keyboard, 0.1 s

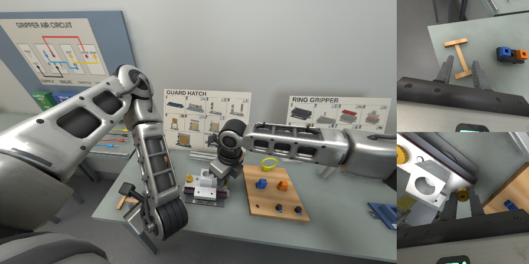R 87 416 259, 0 100 0, 75 0 66, 24. L -189 430 200, -63 64 45, 58 0 81, 38. Base. Head 22 38. Camera 496, 0 61 79, 100 0 0

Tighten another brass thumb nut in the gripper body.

R> e12 x24
